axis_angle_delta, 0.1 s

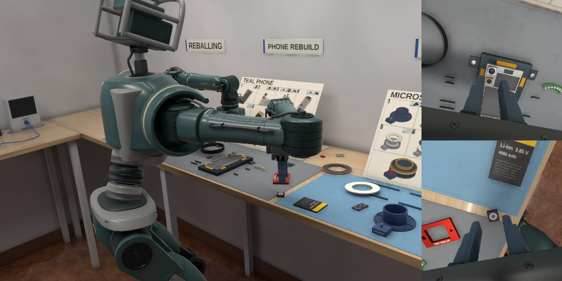R 364 -214 888, 1 0 -100, -67 -74 -1, 33. L 393 165 907, 0 -1 -100, 30 -95 1, 22. Base. Camera -275 -1151 1380, 38 87 -31, 90 -42 -8

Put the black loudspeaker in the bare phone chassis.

right position: 0.0 0.0 -0.8; rotation: 0.66 -0.13 -0.74 0.1
left position: 0.0 0.0 0.0
base: 0.0 0.0 0.0
